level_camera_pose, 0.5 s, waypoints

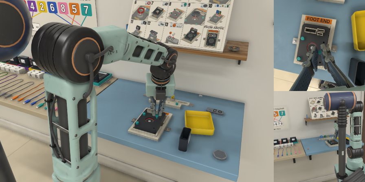R 75 488 734, 0 94 35, 100 1 0, 10. Base. Camera 578, 0 48 88, 100 1 0
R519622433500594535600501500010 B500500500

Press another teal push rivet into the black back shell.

R515625425496594533600502508000
